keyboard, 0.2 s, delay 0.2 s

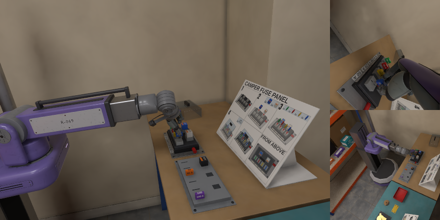R 19 438 844, 38 92 8, -22 0 98, 4, tips 15 38 122, 23 57 122, 6 57 123, -8 28 65, -17 31 57. Base. Camera 530, -3 36 93, 100 9 0

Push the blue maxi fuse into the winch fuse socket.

> a2 f3 e2 j1 x4
